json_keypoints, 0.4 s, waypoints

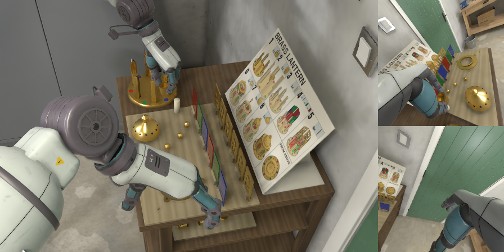R 492 -488 428, 0 -1 -100, 90 -44 0, 119, tips 21 -14 152, 30 130 154, 6 130 155. L 652 93 148, 1 0 -100, -57 82 -1, 12, tips 21 -35 153, 26 -79 155, 8 -56 78. Base. Camera 382 -878 1109, 22 62 -75, 95 -32 2
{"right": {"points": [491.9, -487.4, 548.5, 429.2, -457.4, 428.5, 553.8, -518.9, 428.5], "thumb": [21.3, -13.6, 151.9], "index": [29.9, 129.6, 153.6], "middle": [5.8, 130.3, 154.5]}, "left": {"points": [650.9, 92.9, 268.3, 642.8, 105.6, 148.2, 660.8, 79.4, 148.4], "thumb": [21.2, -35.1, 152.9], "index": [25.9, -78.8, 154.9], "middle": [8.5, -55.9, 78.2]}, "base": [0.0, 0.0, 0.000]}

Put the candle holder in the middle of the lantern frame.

{"right": {"points": [491.9, -486.9, 548.3, 429.2, -457.1, 428.3, 553.9, -518.6, 428.4], "thumb": [21.2, -13.5, 151.9], "middle": [5.7, 130.2, 154.5]}, "left": {"points": [647.7, 164.8, 301.2, 642.8, 173.4, 181.2, 652.3, 155.8, 181.2], "thumb": [26.2, -61.1, 144.9], "index": [28.2, -53.1, 145.6], "middle": [8.5, -55.9, 78.1]}, "base": [0.0, -0.1, 0.000]}
